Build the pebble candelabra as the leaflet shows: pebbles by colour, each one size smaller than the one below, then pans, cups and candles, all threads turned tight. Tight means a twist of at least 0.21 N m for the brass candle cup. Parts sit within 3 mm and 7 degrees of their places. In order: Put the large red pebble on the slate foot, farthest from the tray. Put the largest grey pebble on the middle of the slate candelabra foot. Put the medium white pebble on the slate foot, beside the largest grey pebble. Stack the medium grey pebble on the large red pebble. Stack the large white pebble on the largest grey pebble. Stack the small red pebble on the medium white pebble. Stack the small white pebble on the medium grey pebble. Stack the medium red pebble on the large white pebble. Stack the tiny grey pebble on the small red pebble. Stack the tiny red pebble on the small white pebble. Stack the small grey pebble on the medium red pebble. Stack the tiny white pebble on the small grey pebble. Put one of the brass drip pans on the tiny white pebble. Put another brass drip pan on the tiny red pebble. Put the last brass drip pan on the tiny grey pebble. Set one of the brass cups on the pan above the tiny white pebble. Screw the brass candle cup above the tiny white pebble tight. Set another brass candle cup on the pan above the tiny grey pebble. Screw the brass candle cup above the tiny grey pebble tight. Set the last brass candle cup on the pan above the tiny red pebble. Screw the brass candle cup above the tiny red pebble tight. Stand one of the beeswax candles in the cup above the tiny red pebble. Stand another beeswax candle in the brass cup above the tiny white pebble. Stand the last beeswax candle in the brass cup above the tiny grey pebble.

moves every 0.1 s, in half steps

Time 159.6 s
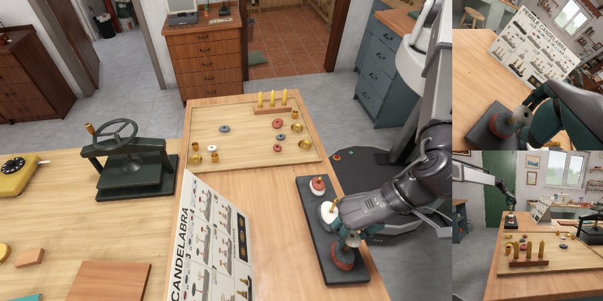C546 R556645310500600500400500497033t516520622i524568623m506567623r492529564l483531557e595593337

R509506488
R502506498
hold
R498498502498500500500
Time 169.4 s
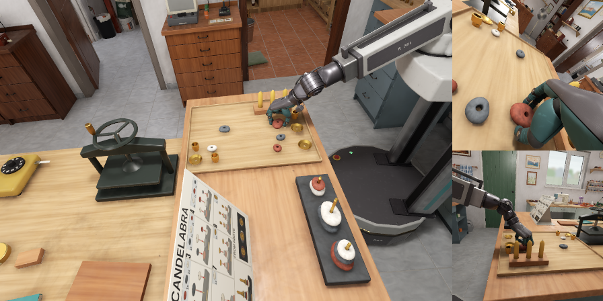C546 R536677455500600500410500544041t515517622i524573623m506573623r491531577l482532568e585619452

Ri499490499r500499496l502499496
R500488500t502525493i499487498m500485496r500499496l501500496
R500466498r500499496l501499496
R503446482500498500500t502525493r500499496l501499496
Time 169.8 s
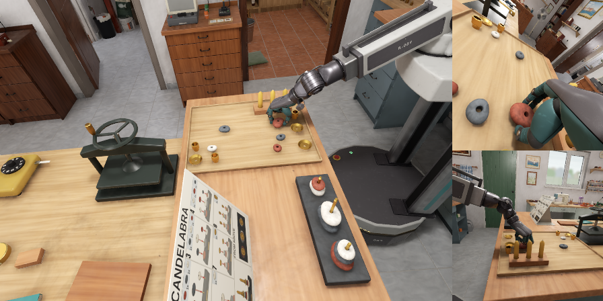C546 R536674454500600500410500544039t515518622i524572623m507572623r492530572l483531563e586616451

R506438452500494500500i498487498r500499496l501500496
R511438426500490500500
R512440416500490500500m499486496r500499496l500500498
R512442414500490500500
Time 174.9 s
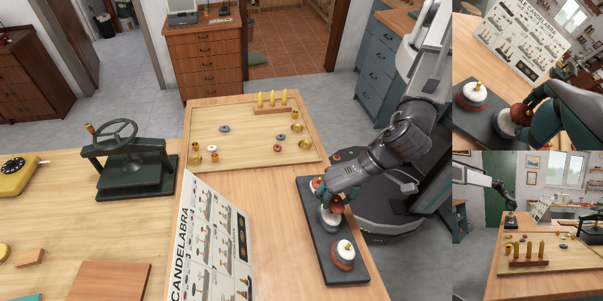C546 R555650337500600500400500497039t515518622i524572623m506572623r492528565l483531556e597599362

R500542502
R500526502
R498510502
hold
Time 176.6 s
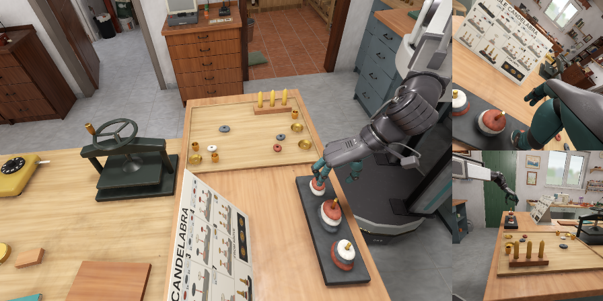C546 R554637348500600500400500509060t515510622i524585623m506584623r491530573l482531564e597586370

R487532604500532498500
R487534606502532500500i499499500r500501503l500501502
R487536606502534500500r500501502l500501502
R487536606502534500500l500501502
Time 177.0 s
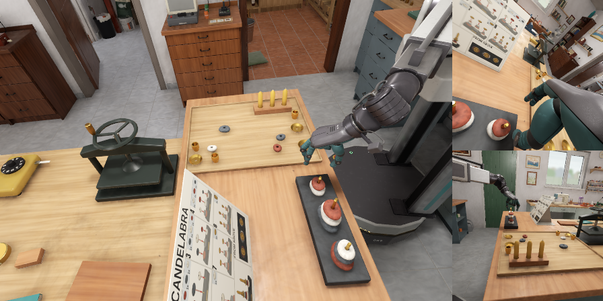C546 R552644370500600499406500533059t515511622i524584623m506584623r492531577l482532568e595592384

R487536606502534500500l500501503
R487534604502534500500
R487536606500534500500
R487534606500534500500
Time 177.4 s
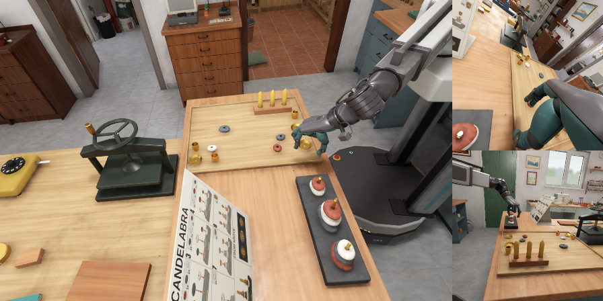C546 R549650389500600500415500552059t515511622i523584623m506584623r491532578l482532570e593598397

R487536606502534498500
R487534604502534498500
R487536606502534500500
R487534606502532500500
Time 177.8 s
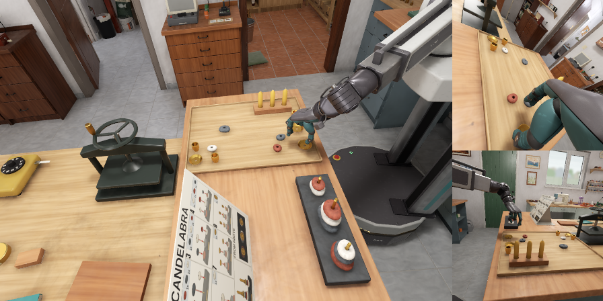C546 R547659414500600499433501574059t515511622i523584623m506584623r491532578l482533571e588604410

R487534602502532500500
R490532594502530500500
R491524574502524500500
R492518552500516500500
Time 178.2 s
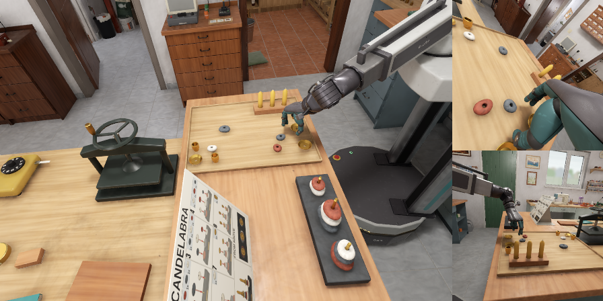C546 R545665433500600500449500586059t515511622i523584623m506584623r491532578l482533571e583609422

R495510532500510500500
R497506518502506500500
R498502508
R498502504
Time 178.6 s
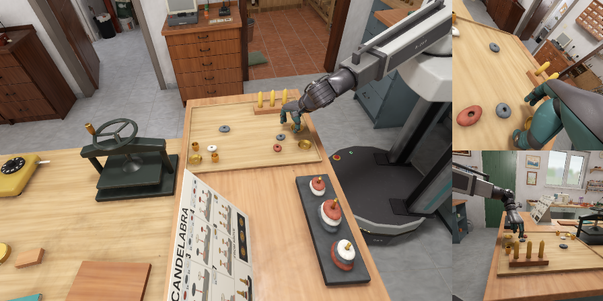C546 R544667437500600500454500589059t515511622i523584623m506584623r491532578l482533571e582610425

hold
hold
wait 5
R474514489498504500500t500503500m500497500
R455528478498508500500t500505500i500499499m500495500
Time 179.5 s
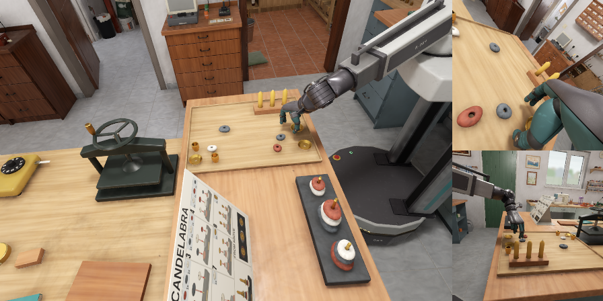C546 R543668436500600500455500589058t515511622i523584623m506584623r491532578l482533571e580611424

R459542480500508500500
R476546489i500498500m500497500
R490536498i500496500
R498522502t500499500m500499500l501500500
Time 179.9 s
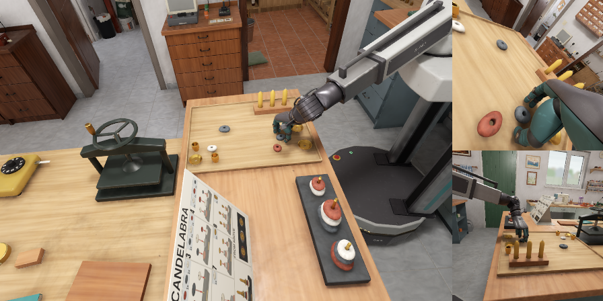C546 R537676433500600500458500591050t515516622i523582623m506579623r491532578l482533571e573619420

R500510502t500508499i500493500m500495499r500499497l501499498
Rt500501500i500499500m501500500r500500499l501500500
Rt500505499i500497500m500497500r500500499
Rt500497500i500502500m500502501r500500501
Rl500500501
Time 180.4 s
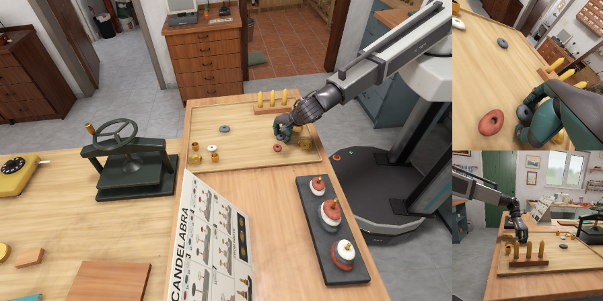C546 R537678433500600500458500591042t515519621i523577623m506576623r492532578l482532570e573620420

hold
Rm500502500
Rm500502500
Rt500501500i500498500m500498500
Rt500505500i500495500m500494500
Rt500508500i500492500m500490500
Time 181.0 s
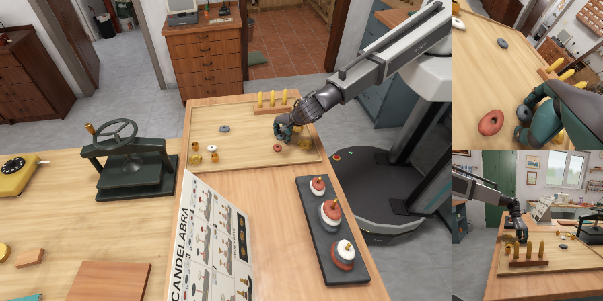C546 R537678433500600500458500591044t515517622i523576623m506576623r492531578l482532570e573620420

Rt500510500i500490500m500489500
Rt500510500i500490500m500495500
Rt500509500i500495500m500495500
Rt500503499m500497499r500500499
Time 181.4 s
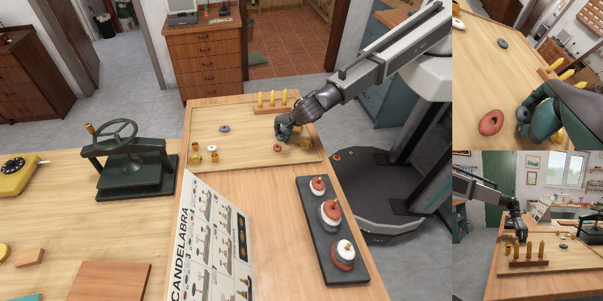C546 R537677433500600500458500591028t515525622i524568623m506568623r492531578l482532570e573620420

Rt501512496i499493498m500492497r500499496l501500497
Rt502521492i498487497m499488495l502499496
Rt502524491i498487497m499488495r500499496
R498496502t503525491i499485497m499486495r500499496l502499496
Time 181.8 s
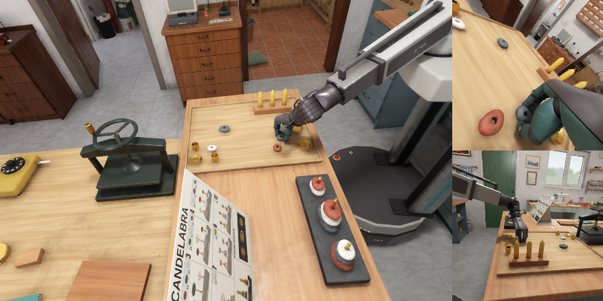C546 R537678433500600500458500591026t515526621i523567623m506566623r492530575l483531567e573620420

R498476500r500499496l501499496
R500456494500496500500r500499496l501499496
R507446468500484500500t502525491m500487495r500499496l501500496
R515448445500472500500i497486496r500499496l501500497
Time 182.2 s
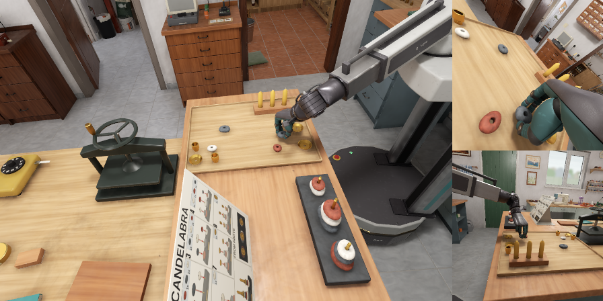C546 R537670430500600500453500588025t515525622i525567623m506565623r492529571l484530562e575614419

R517452431500464500500r500499496l501500497
R517454427498462500500r500499496l500500498
R519456425498462500500
R519460425500462500500m500488495r500500497l500501499
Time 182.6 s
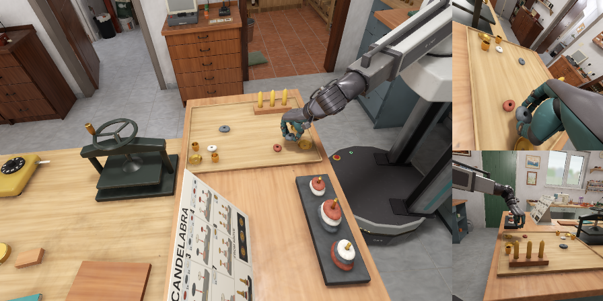C546 R542660414500600500431500573026t515525622i523567623m506565623r492528567l483530558e584605410

R519466425500462500500
R517470427498462498500
R517474427498462498500r500500497
R517480425498462500500
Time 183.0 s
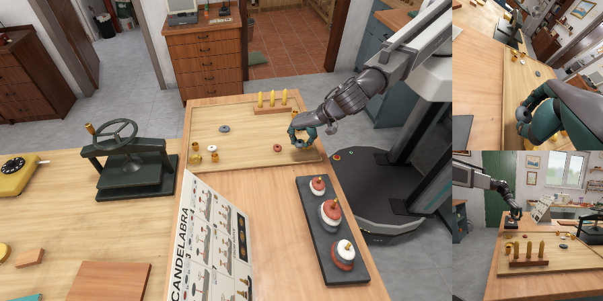C546 R546653397500600501414500551026t515525622i523567623m507565623r492528565l483531557e590599402

R517486427498462500500
R517490427498462500500
R517494425498462500500
R517498427498462500500
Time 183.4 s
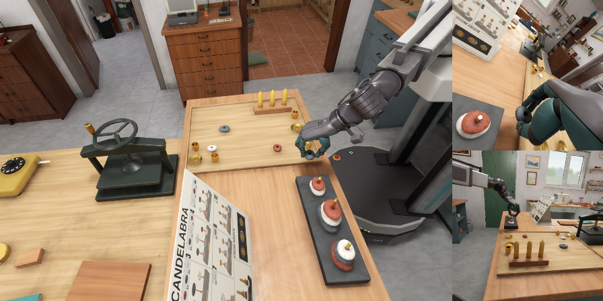C546 R550651381500600501403500525026t515525622i523567623m507565623r492528564l483531557e596597395

R517500429498464500500
R517500435498466500500
R512502451498474500500
R508502466498482500500
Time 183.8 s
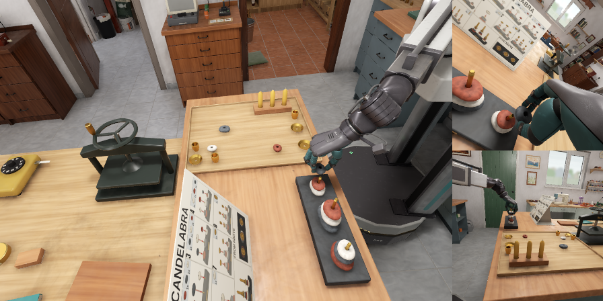C546 R554651367500600501400500501026t515525622i523567623m507565623r492528564l483531557e598598389

R503506482498490498500t503522492i499488497m499490496r499501498
R500508496t502518494i499490498m499492497
R498506502
hold
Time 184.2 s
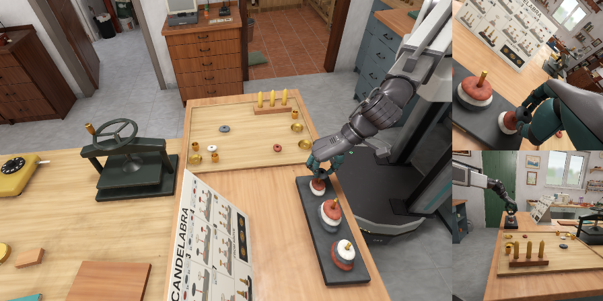C546 R554652364500600500400500496026t516525622i524567623m506566623r492529564l483531557e598599388

hold
hold
hold
R498504502
R500508502
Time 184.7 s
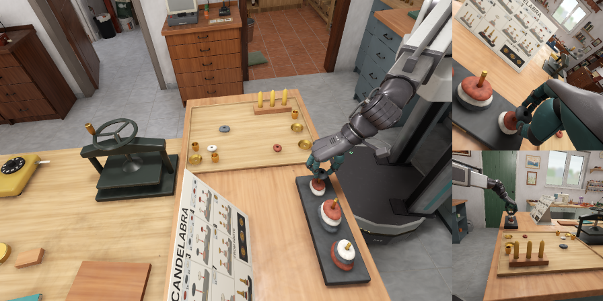C546 R554653364500600500400500497026t516525622i524567623m506566623r492529564l483531557e598599388

R500510502
R498508502
R496508504
R496506504
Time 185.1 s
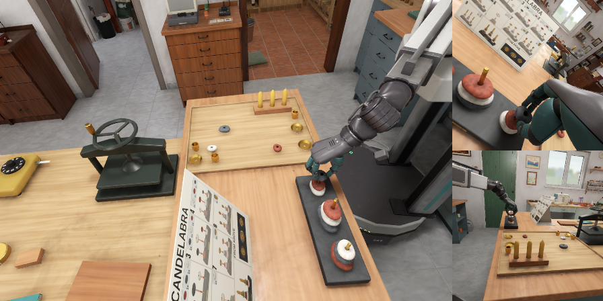C546 R554655365500600500400500497026t516525622i524567623m506566623r492529564l483531557e598601388

R498506504
R498504502
hold
hold
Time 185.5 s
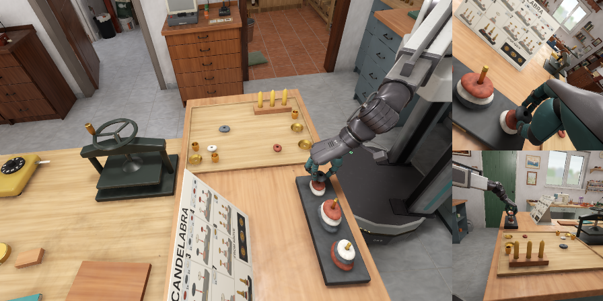C546 R554656365500600500400500497026t516525622i524567623m506566623r492529564l483531557e598601388

hold
R500504502
R498508502
hold
hold
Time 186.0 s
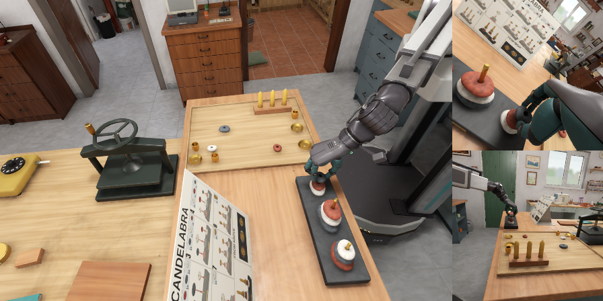C546 R554657365500600500400500497026t516525622i524567623m506566623r492529564l483531557e598602388

hold
R500512502
R500524502
R498522502
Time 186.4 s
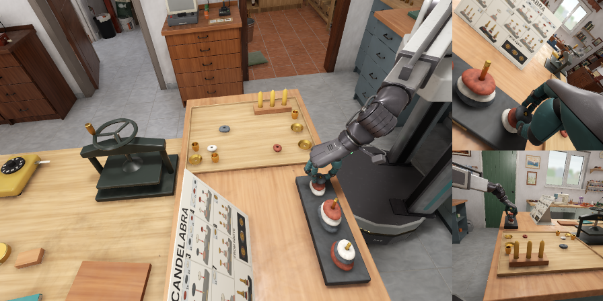C546 R554659365500600500400500497026t516525622i524567623m506566623r492529564l483531557e598605388

R498516502
hold
hold
hold
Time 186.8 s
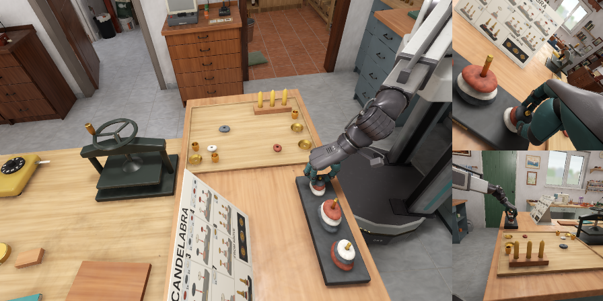C546 R554662365500600500400500497026t516525622i524567623m506566623r492529564l483531557e598606388

Rt501509498i499494499m500496499r500500499l501500500
R500498502t500501500i500499500m500501500r500500501l500500501
R500496502t500499500i500501500r499500500l500500501
R498492502r500500499l500500501
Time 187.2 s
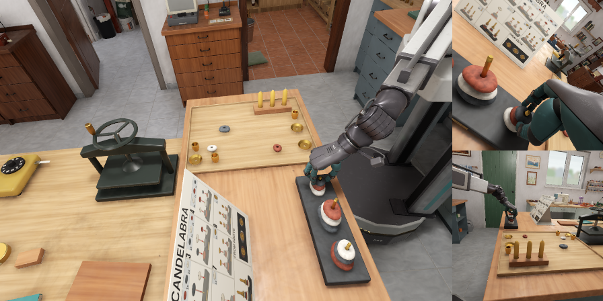C546 R554661365500600500400500497030t515523622i524569623m506567623r492529565l482531557e598606388

R498472502t500500499i500501500m500501500r500500499l501500500
R498452506t500499500i500501500l501500500
R491438524t500496500i500505500m500505500r500500501
R482442545500498500500t500492500i500509500m500509500r499501505l500500502
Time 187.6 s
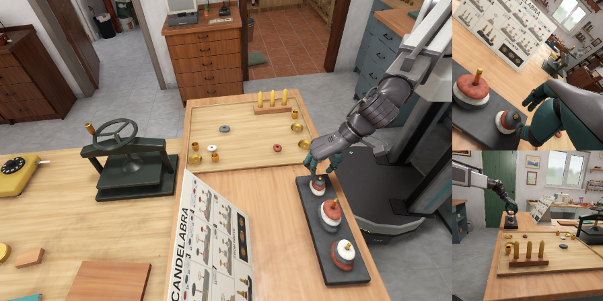C546 R553651368500600500400500496035t515521622i524572623m506571623r492529565l483531557e598599390

R471474571i500509500m500510500r500501506l500500509
R464512590500498500500t500497500i500505500l500500506
R461530600500498500500r500501503l500501509
R461534600500496502500r499501503
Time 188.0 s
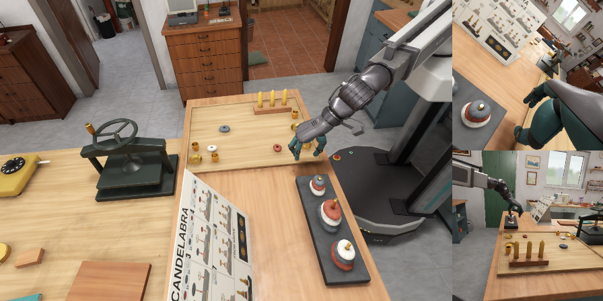C546 R546653386501600500400501494047t515516622i524579623m506579623r492530572l482531565e593598405

R461532600r499501503l500501505
R461532602502498500500r500501503
R461532602500498500500r500501503l500501502
R461532598500498500500l500501502
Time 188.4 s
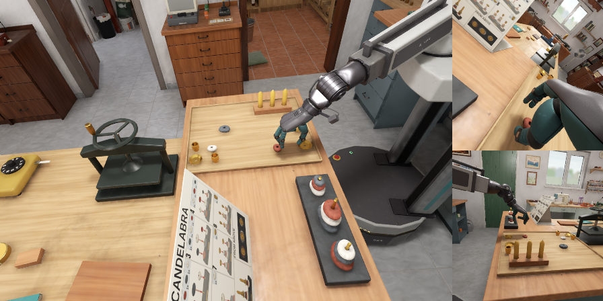C546 R539659405500600499400500492047t515516622i524579623m506579623r492531577l482532569e587604423

R464530596l500501502
R464528590502498500500
R473522573
R480516551
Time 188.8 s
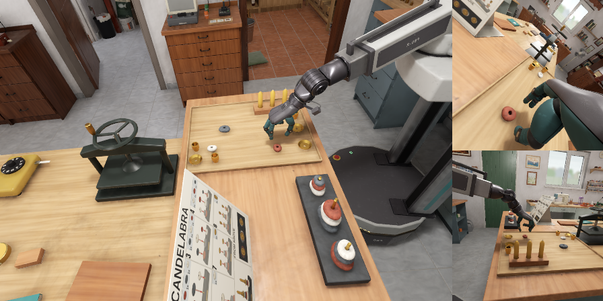C546 R531665424500600500400500491047t515516622i524579623m506579623r491532578l482532570e581609438

R489510532
R493506518
R496502510
R498500504
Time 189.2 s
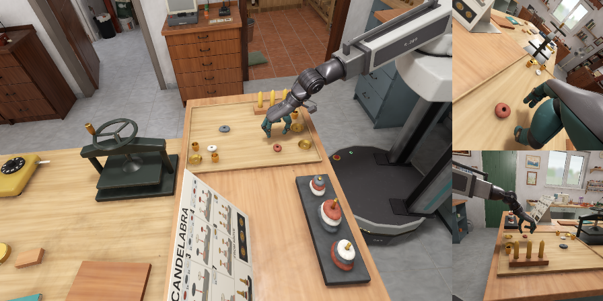C546 R530667427500600500400500491047t515516622i524579623m506579623r491532578l482532570e580610442

hold
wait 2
R501512476500488500500
R502528452498478500500
R502542456498482500500
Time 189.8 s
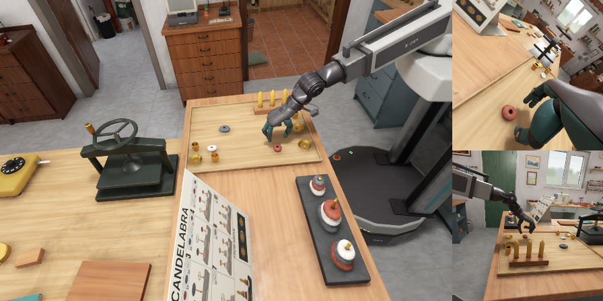C546 R531670422500600500401500483047t515516622i524579623m506579623r491532578l482532570e580613439

R501546474500488500500
R501540488500494500500
R498524496
R500510502
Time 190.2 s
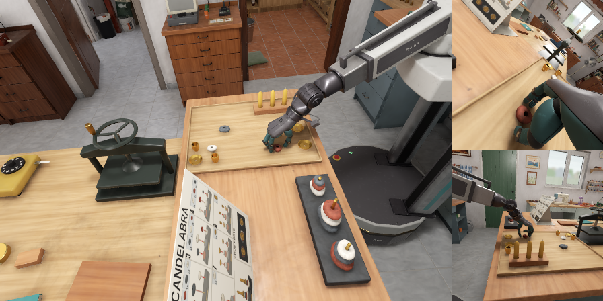C546 R531677418500600500402500478047t515516622i524579623m506579623r491532578l482532570e579619437

hold
Rt500501500i500504500m500499500
R498502502t500507499i499501500m500496499r500499498l501500499
Rt500513498i499497500m500493499r500499496l501499496
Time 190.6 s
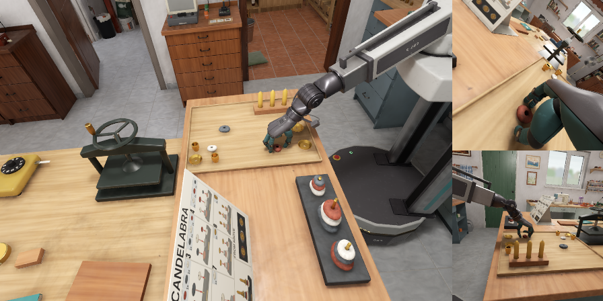C546 R531678418500600500402500478047t515518622i524581623m506578623r491532578l482532570e579619437

Rt501517497i499493500m500491498l502499496
R498500502t501511497i500494499m500495498r500499496l502499496
Rt499488502i501502500m500506501r500500502l500501502
Rt499484502m500508501l500500502
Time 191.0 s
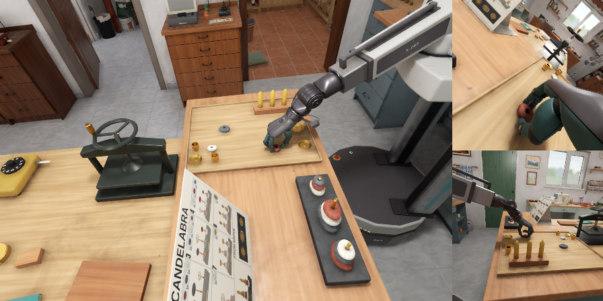C546 R531678418500600500402500478032t516528620i523575623m506574622r492531574l483531566e579620437

Rt499489502i501500500m500504501r500501503l499501505
Rt500504501i500494500m500496501
Rt500509500i500492499m500490500
Rt500511500i500492500m500488500
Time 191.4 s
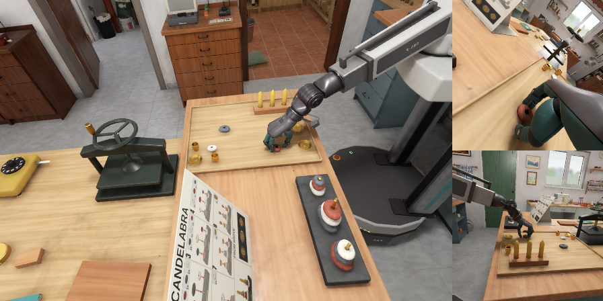C546 R531678418500600500402500478037t515521622i524573623m506574623r492532578l482532570e579619437

Rt500510500i500494500m500494500
Rt500501500i500496500
Rt500505498i499497499m500496498
Rt501514495i499492498m500491497r500499497l501500498
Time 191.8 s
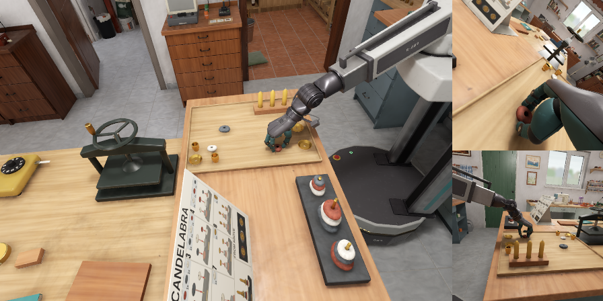C546 R531678418500600500402500478029t515524622i524568623m506568623r492532578l482532570e579619437

Rt502524491i498488497m499487495r500499496l502499496
R498486500t503526490i498487497m499487495r500499496
R498464498r500499496l502499496
R497452472t503525491r500499496l502500496
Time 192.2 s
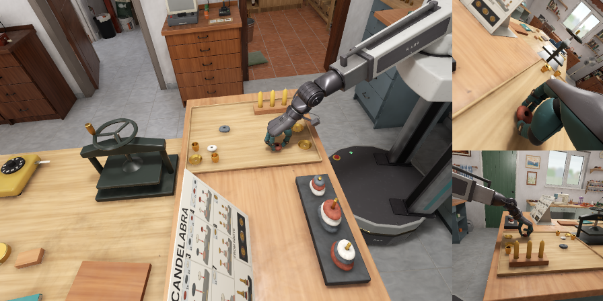C546 R531674418500600500402500478026t515526621i523568623m506567623r492530574l483531566e579617436

R493454436500502500500t502524491r500499496l501499496
R490460409500504500500r500499496l501499496
R489462399498504500500r500499496l500500497
R489464397498504500500r500499496
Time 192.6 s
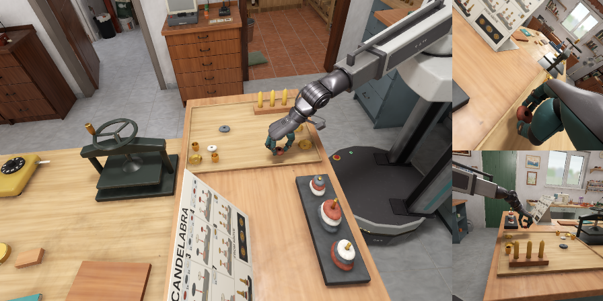C546 R529665401500600500402500480026t515526621i523568623m506567623r492529569l484530560e577609421

R489464397500504500500r500499496l500500498
R489466397500504500500r500500496l500501498
R489466399498504500500
R491466397498504500500
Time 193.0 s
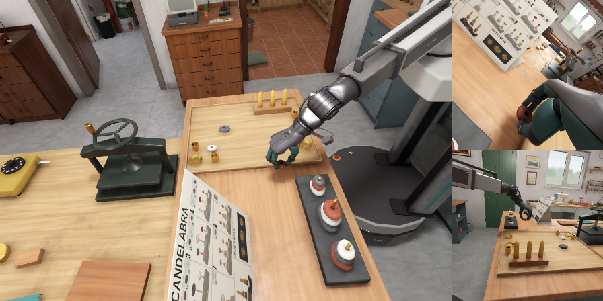C546 R527658378500600500401500484026t515526621i523568623m506567623r492529565l483531557e574604401

R495466398r499500497l501500500
R503468398500504500500
R511470396
R521474399498504502500
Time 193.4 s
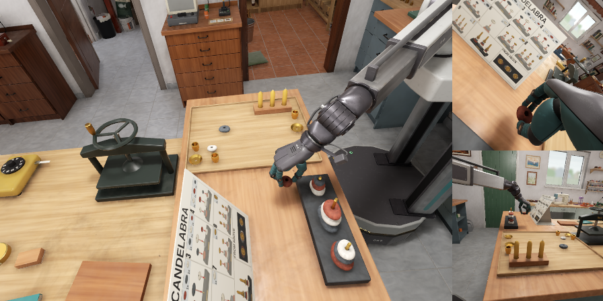C546 R528651356500600501401500486026t515526621i523568623m506567623r492529564l483531557e573598380

R531478399498506502500
R542484404498506500500
R552486406498504500500
R560488413498504500500
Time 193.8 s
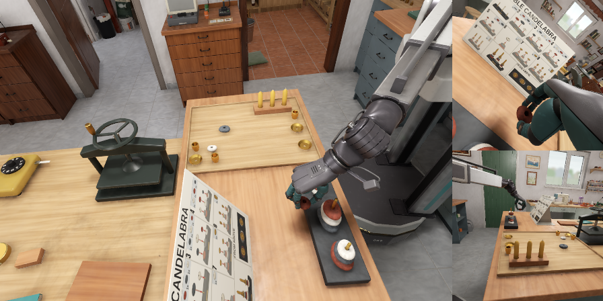C546 R536648335499600500400499491026t515526621i523568623m506567623r492529564l483531557e580595361

R566490417500506498500
R568492419500506498500
R566492421500504500500
R555494434500504500500t501524491
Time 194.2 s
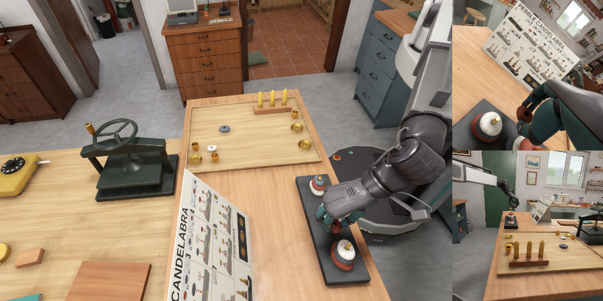C546 R551646317499600500400499495026t515526621i523568623m506567623r492529564l483531557e592594344

R538496454
R521500475498502498500
R508506490
R502506498
